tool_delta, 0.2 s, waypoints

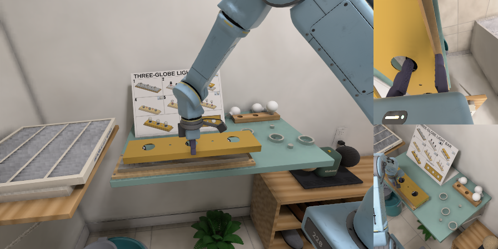R 0 351 534, 0 100 -1, 8 -1 -100, 41. Camera 432, -3 43 90, 100 6 0

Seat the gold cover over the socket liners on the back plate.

R501501492501500500499
